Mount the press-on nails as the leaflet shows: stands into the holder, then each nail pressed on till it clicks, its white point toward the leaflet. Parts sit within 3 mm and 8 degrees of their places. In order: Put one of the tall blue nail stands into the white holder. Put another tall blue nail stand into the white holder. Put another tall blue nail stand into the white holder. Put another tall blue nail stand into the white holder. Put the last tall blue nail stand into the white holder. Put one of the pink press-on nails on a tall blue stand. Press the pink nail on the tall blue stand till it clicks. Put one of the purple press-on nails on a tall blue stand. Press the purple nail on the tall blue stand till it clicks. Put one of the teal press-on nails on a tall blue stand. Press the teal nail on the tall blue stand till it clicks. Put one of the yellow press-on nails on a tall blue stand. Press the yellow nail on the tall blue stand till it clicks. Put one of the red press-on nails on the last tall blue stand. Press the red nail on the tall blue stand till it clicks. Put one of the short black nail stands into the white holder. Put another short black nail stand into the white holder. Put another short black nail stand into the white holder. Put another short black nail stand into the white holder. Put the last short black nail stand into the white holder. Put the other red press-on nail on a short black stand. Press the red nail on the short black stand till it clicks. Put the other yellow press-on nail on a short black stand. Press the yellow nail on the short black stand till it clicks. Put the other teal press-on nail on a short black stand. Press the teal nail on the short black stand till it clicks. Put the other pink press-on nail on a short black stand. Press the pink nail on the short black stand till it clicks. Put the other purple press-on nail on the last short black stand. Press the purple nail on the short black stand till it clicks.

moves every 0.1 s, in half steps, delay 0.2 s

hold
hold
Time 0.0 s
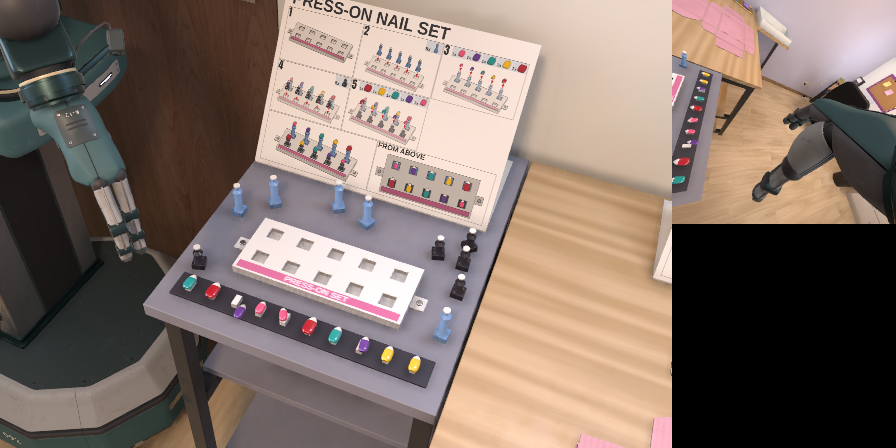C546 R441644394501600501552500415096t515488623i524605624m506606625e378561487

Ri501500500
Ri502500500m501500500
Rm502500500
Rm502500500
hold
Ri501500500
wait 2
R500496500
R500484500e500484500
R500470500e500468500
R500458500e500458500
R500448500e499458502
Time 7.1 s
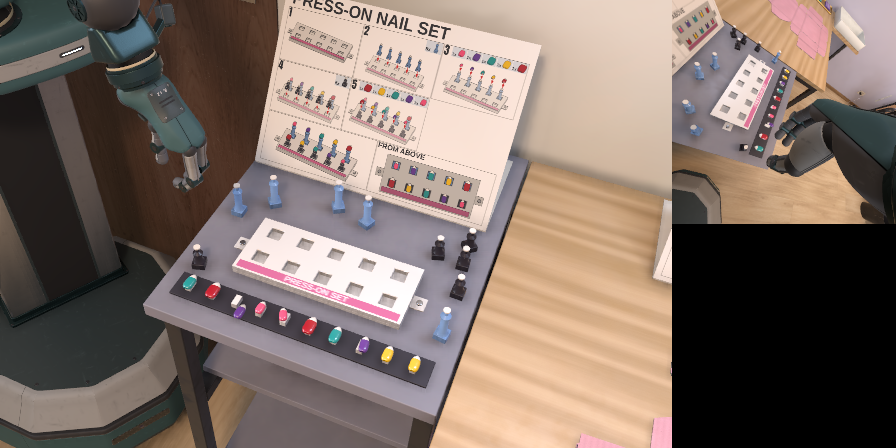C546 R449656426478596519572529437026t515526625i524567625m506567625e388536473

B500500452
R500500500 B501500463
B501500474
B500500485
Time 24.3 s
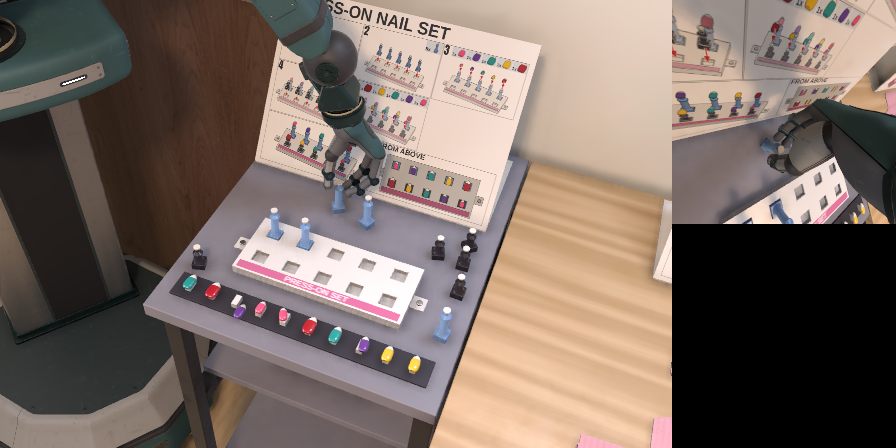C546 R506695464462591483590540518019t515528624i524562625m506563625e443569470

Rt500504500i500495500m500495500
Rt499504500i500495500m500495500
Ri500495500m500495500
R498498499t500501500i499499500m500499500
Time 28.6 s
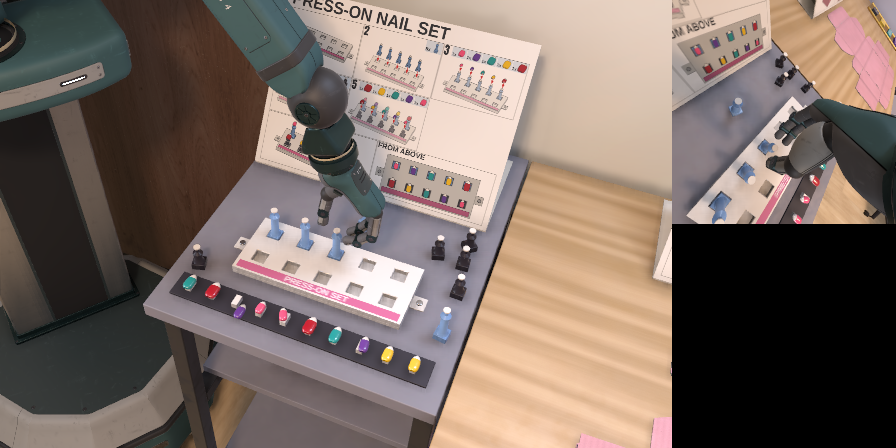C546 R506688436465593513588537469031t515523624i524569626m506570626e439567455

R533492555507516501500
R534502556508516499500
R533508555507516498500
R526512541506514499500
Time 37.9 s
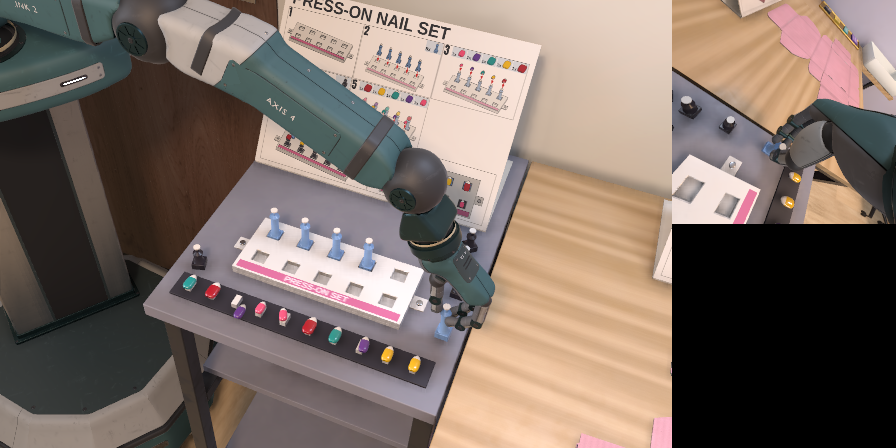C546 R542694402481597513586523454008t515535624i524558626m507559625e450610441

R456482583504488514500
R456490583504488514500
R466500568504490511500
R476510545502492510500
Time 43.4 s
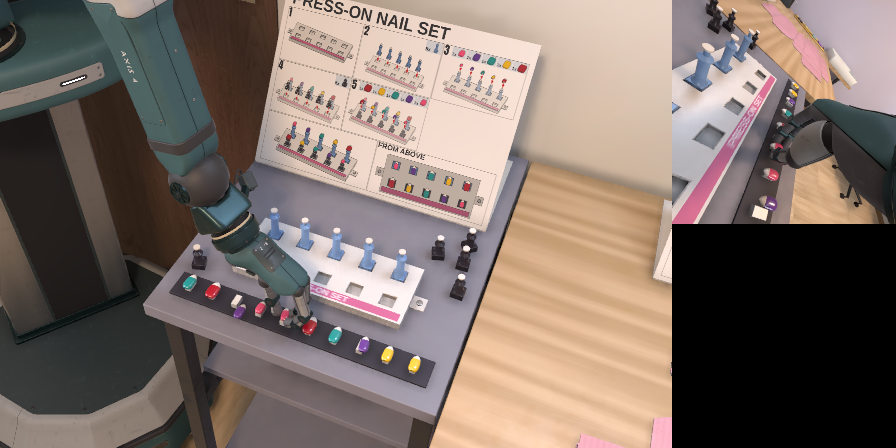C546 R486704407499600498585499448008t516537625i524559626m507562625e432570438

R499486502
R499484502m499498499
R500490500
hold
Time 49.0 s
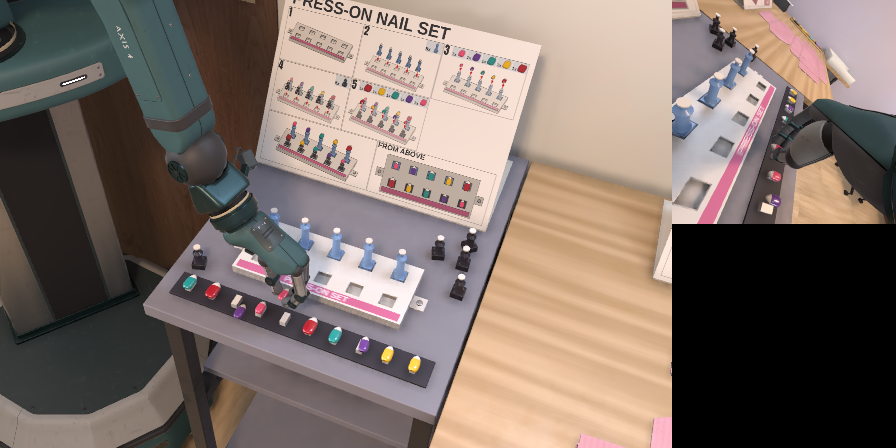C546 R486697414501600501584499446006t515536625i524557626m506558626e430563443

R486464597507490498500
R487470592508492496500
R489482576507492498500
R494492555504494498500
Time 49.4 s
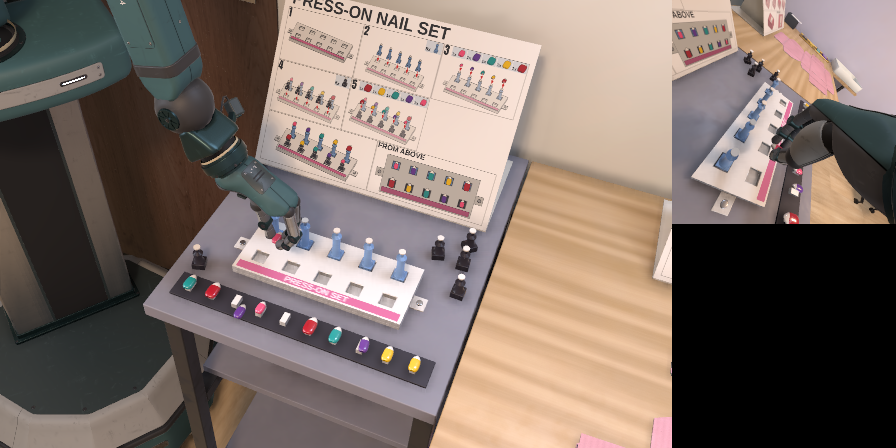C546 R483689434504600506587500451006t515536625i524557626m506558626e426554454

R499500530
R499504514
R499504507502498501500
hold
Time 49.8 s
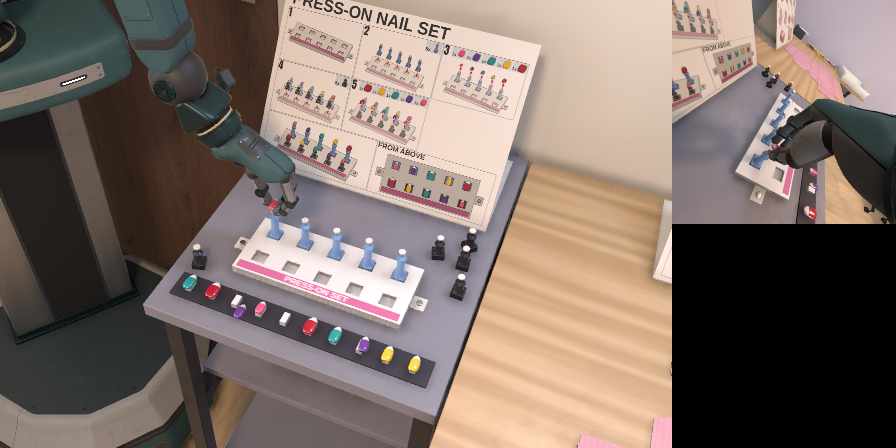C546 R481686445505599509589499455006t515536625i524557626m506558626e425551459

hold
hold
R501512498
R501522498500498500500
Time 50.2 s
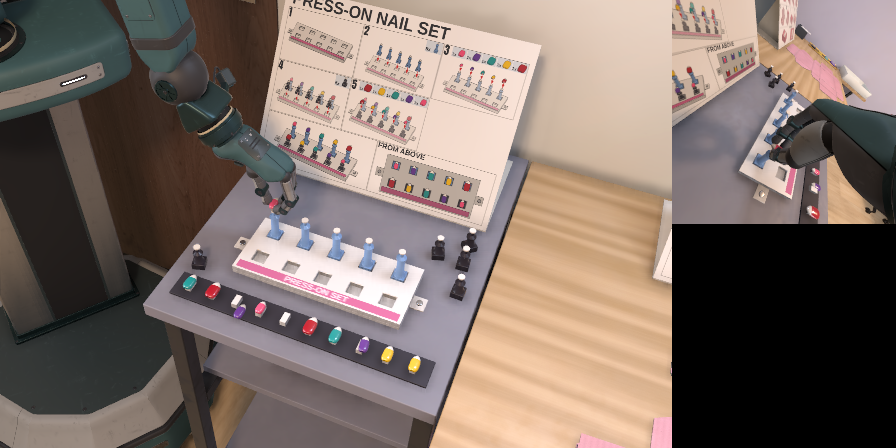C546 R481687446504599509589500455006t515536625i524557626m506558626e425551460

R500516500
R500504500498498499500
hold
R500502500500500500500
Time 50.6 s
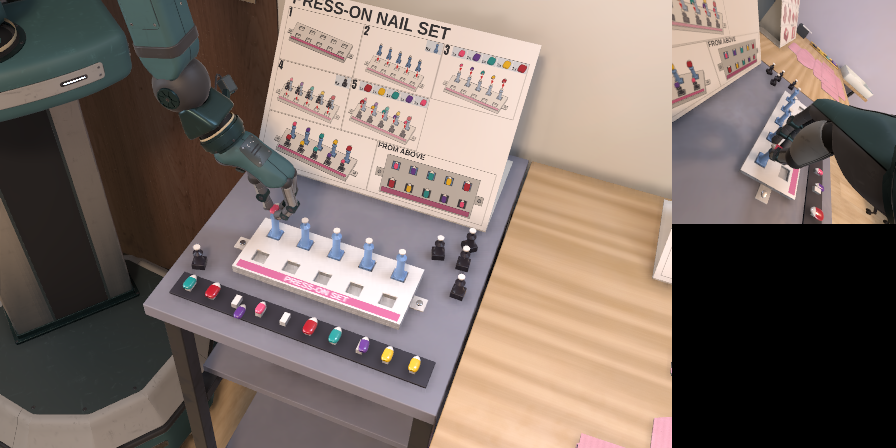C546 R481690446504600509590500456006t516536625i524557626m506558626e427553459

R500502500t500504499
Rt500501500i500499500m500499500
Rt500499500i500501500m500501500
Rt500497500i500504500m500504500
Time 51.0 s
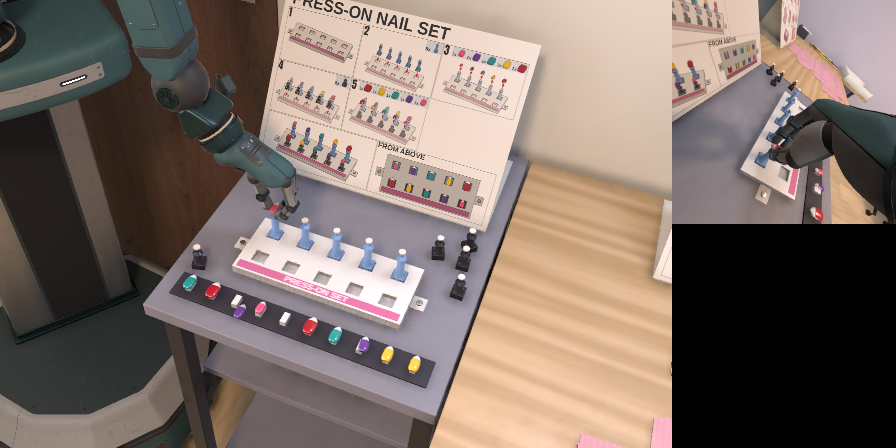C546 R481690446504600509590500456007t516536625i524557626m506558626e427553459

Rt500495500i500506500m500506500
Rt500495499m500506499
Rt500497499m500502499
Rt499500499
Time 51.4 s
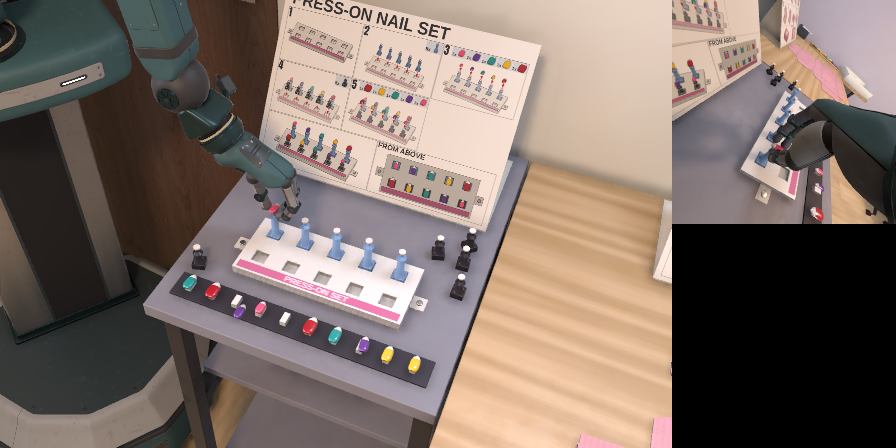C546 R481690446504600509590500456015t516532625i524561626m506562626e427553459

Ri499500499
R500498500m500499500
R500496500
R500492500
R500488500
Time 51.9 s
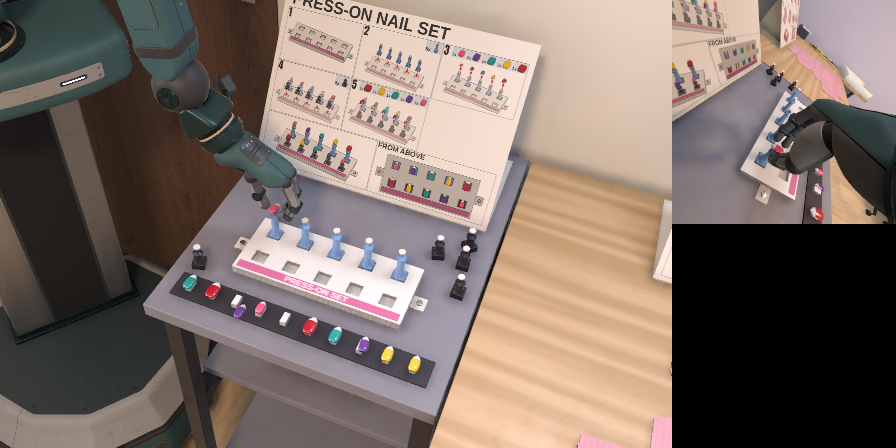C546 R481690446504600509590500456017t515531624i524563625m506563625e427553459

R503486500495492503500
R504486501491486505500
R504492501493490502500
hold
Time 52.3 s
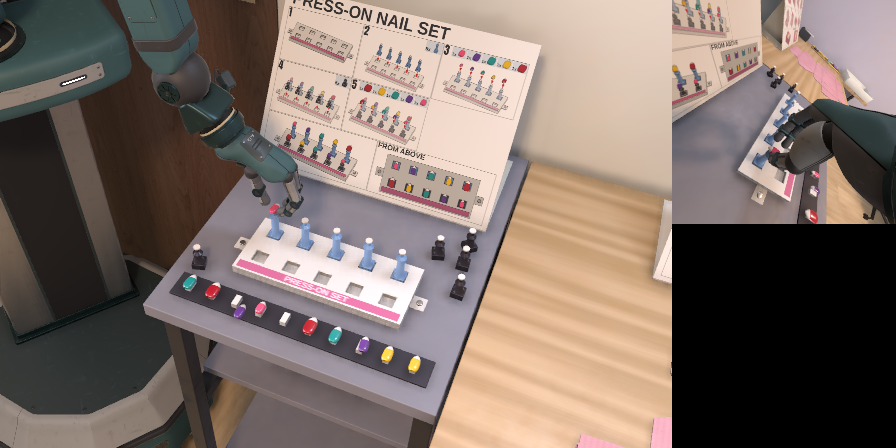C546 R481687446503600506592500460017t515531624i524563625m506563625e426552460

hold
R509498495496496502500
R519498492495490503500
R519500492495492503500
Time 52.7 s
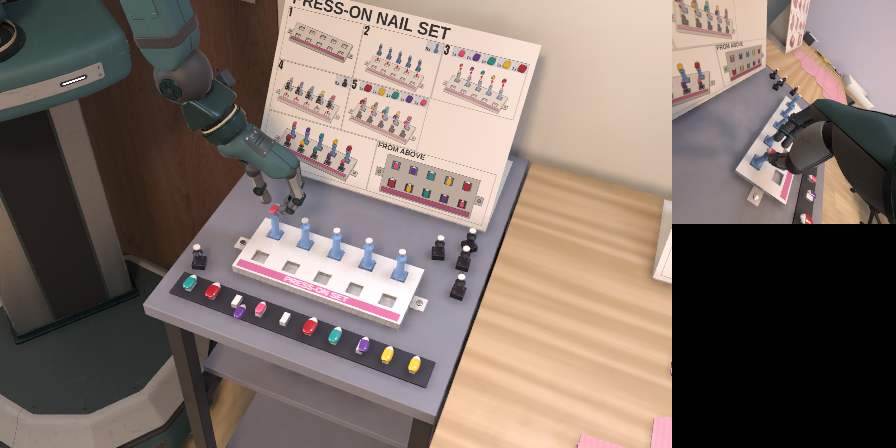C546 R482686446502600504593500463017t515531624i524563625m506563625e425551460

R513502493496494502500
R507504495497496500500
R501506498
R499508502
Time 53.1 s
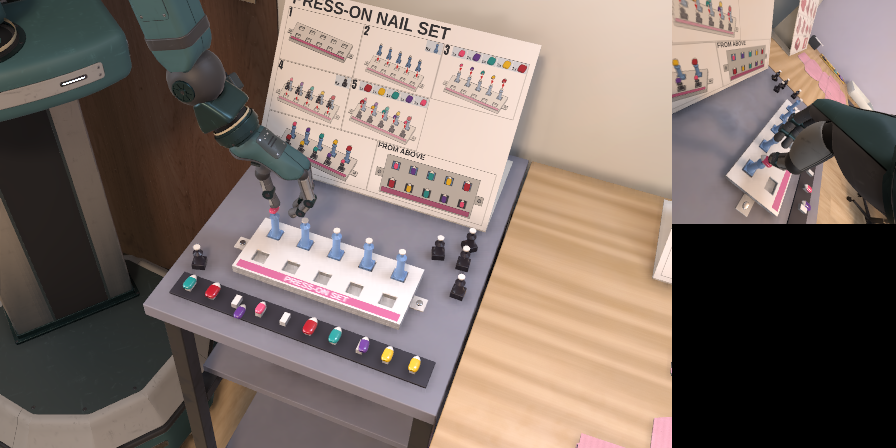C546 R485687444500600500595500468017t515531624i524563625m506563625e426552460

R499510502
R497512500
R497514500t501499501
hold
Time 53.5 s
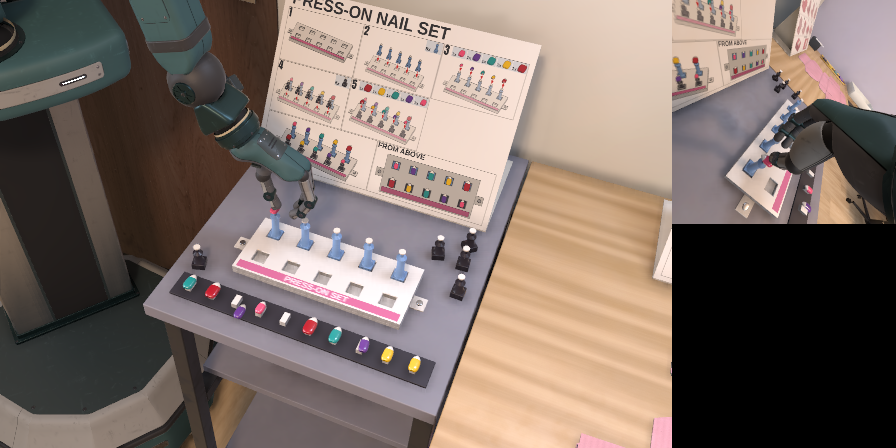C546 R486687444500600500595500469016t515532624i524563625m506563625e427553459

hold
Rt501498501
hold
Rt501492501i500505500m500505500
R501504498t501490501
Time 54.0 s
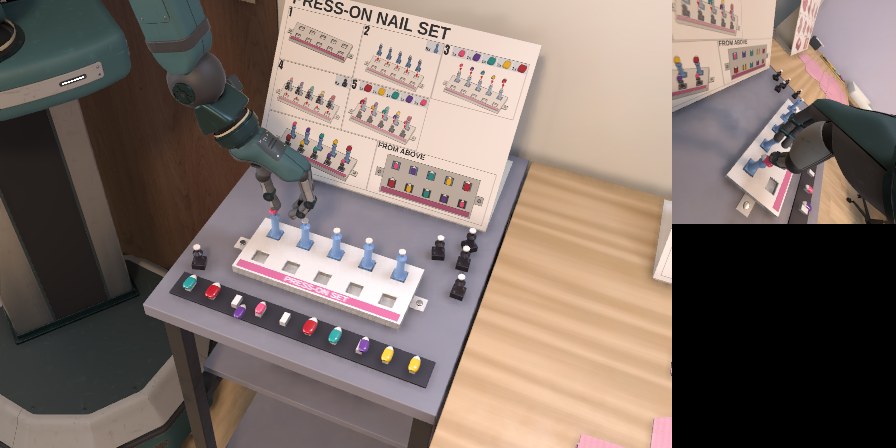C546 R485687444500600500595500469015t515532624i524563625m506563625e427553459

R503496497t502489501
R507488488498502499500t502491501
R513484474498504499500t501496500
R528492450500508500500t499502499
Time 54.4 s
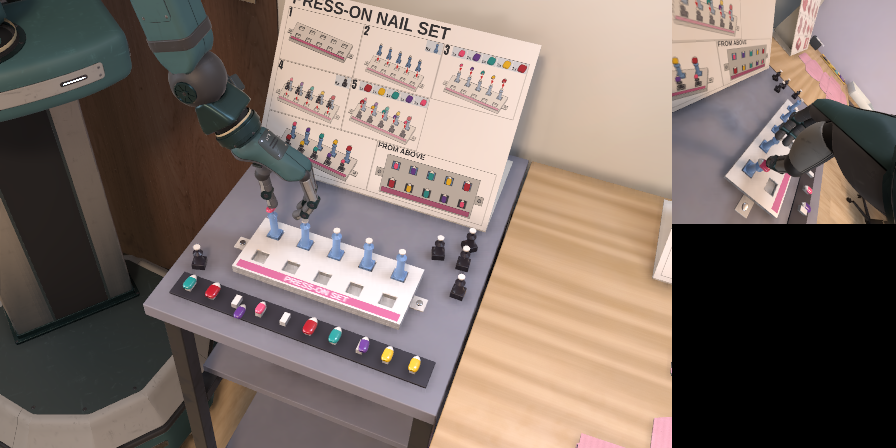C546 R486687444500600500595500469029t516523625i524567625m506567625e426552460

R541504430500512500500t499504499
R547512420500514500500
R548516415500512500500
R548518415498512499500
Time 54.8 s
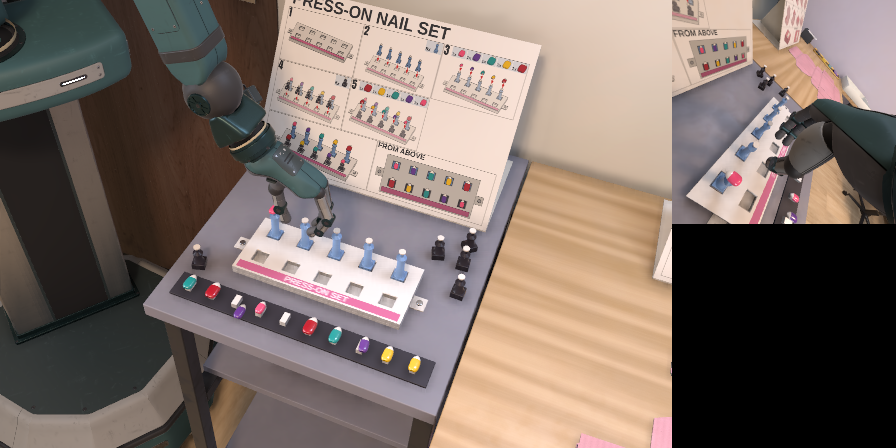C546 R493686432500600500593500462029t515524624i524568625m506568625e427554456

R548522415498512499500
R548524415498510499500
R547526417498510499500
R546528418498508499500
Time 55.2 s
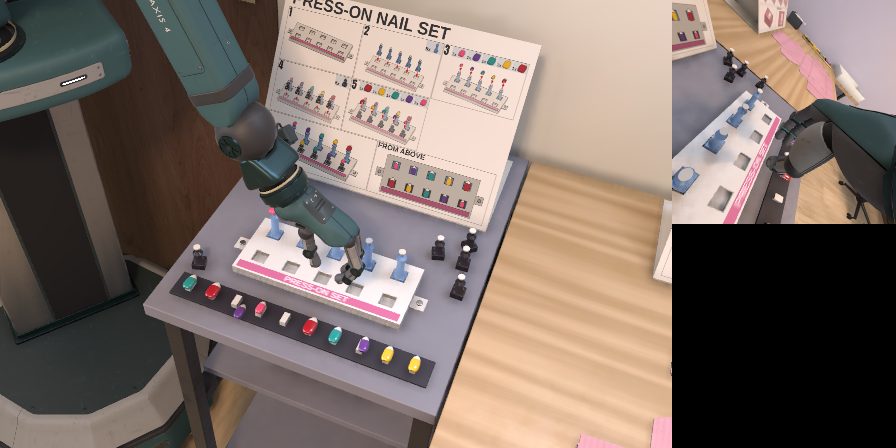C546 R504690414500600500589501454028t515525624i524568625m506568625e432563447

R541528428498508499500
R530526444
R519522464498504499500
R509514479
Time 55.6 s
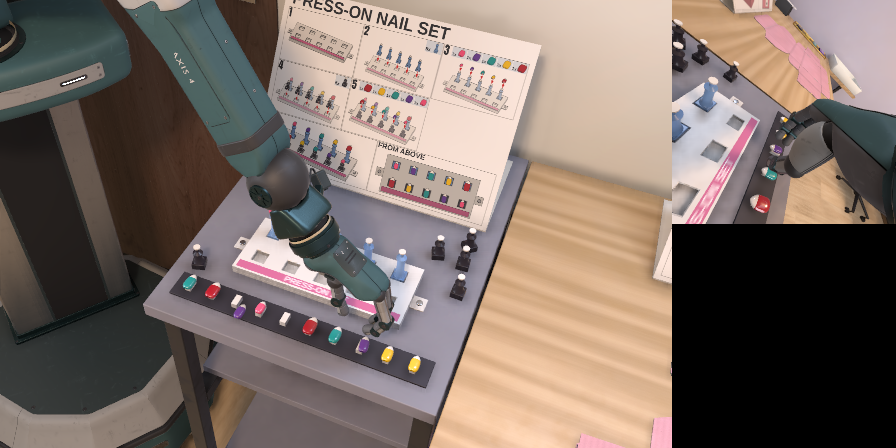C546 R513697398500600500586501449028t515525624i524568625m506568625e437575439

R503506490
R500502497
hold
hold
